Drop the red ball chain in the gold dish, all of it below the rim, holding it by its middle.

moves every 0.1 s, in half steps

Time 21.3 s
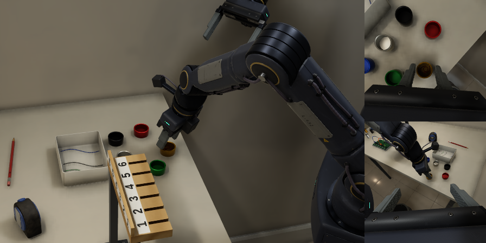C537 R539689578453560435421504561110e636620602 L507740542474594520559500581049e553635479

L504466499
L507446494
L517426487
L527418480
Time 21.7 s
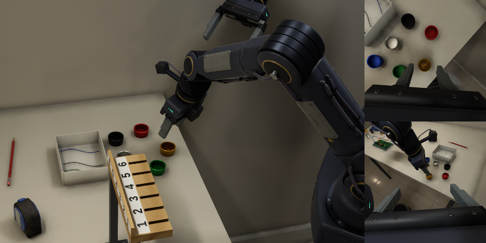C537 R539689578453560435421504561110e636620602 L509727541473594520559500581050e558630474

L537426475
L537446475
L522470483
L509490493
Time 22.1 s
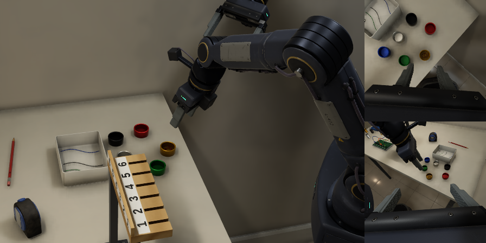C537 R540689578453560435421504561110e636620602 L515718537473594520559500581050e566624467

hold
hold
hold
hold
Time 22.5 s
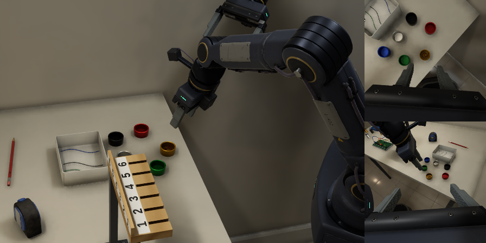C537 R539689578453560435421504561110e636620602 L515718537474594520559500581050e566624467

hold
hold
hold
hold
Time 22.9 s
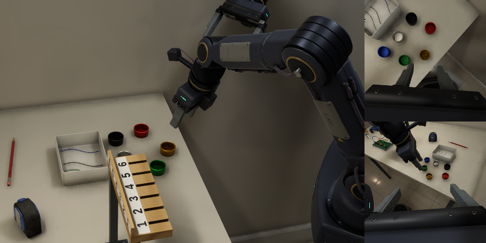C537 R539689578453560435421504561110e636620602 L515718537474594520559500581050e566624467

done
